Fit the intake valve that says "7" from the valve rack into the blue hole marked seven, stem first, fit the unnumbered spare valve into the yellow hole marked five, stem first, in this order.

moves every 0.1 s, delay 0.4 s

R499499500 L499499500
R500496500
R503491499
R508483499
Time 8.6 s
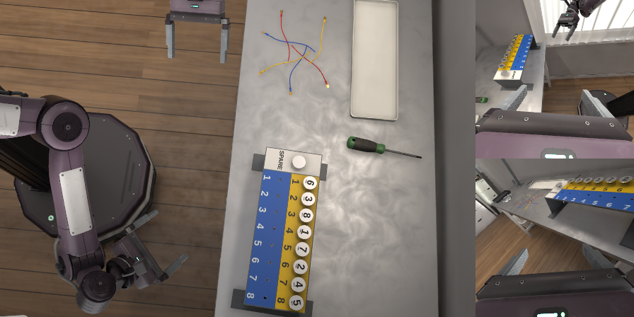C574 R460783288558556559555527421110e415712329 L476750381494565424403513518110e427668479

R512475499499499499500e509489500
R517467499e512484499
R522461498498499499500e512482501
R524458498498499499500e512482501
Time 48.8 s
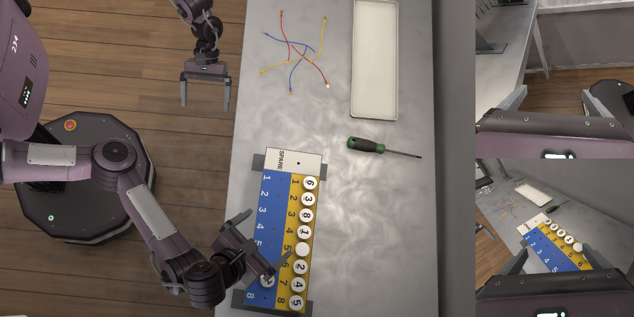C574 R515766286558563552567499426110e430756322 L476820381494565424402513518110e427737479

hold
hold
hold
hold
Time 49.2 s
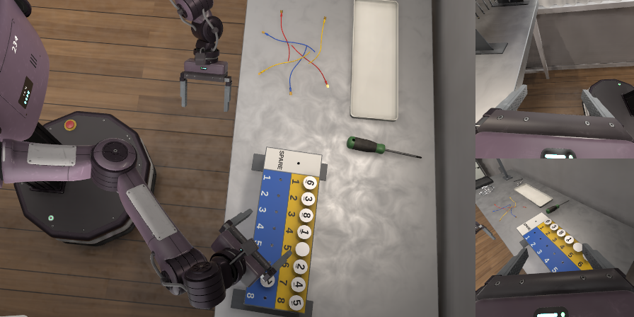C574 R515766286558563552567499426110e430756322 L476820381494565424402513518110e427737479

done
